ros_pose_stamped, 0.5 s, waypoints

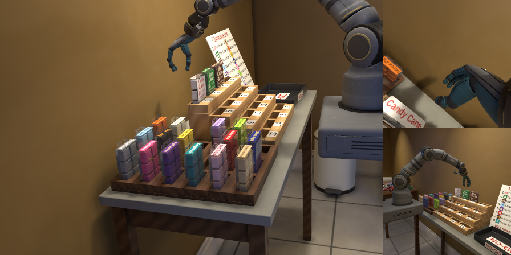R 622 -112 1027, -1 1 -100, 100 -6 -1, 33, tips 12 16 105, 18 62 106, 3 62 105. Base. Camera 131 1097 1259, 35 -88 -32, -94 -33 -10
pose: {position: {x: 0.6224, y: -0.1122, z: 1.0274}, orientation: {x: -0.727, y: -0.686, z: -0.001, w: 0.004}}
gripper: {position: 0.0332}
thumb: {thumb_x: 0.0124, thumb_y: 0.0164, thumb_z: 0.1045}
index: {index_x: 0.0180, index_y: 0.0625, index_z: 0.1056}
middle: {middle_x: 0.0033, middle_y: 0.0621, middle_z: 0.1052}
base: {forward: 0.0000, left: 0.0000, turn_left: 0.000}

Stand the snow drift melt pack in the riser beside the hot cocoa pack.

pose: {position: {x: 0.6491, y: 0.0739, z: 0.9590}, orientation: {x: -0.722, y: -0.692, z: 0.001, w: 0.001}}
gripper: {position: 0.0339}
thumb: {thumb_x: 0.0121, thumb_y: 0.0160, thumb_z: 0.1045}
index: {index_x: 0.0180, index_y: 0.0631, index_z: 0.1056}
middle: {middle_x: 0.0033, middle_y: 0.0619, middle_z: 0.1051}
base: {forward: 0.0000, left: 0.0001, turn_left: 0.000}
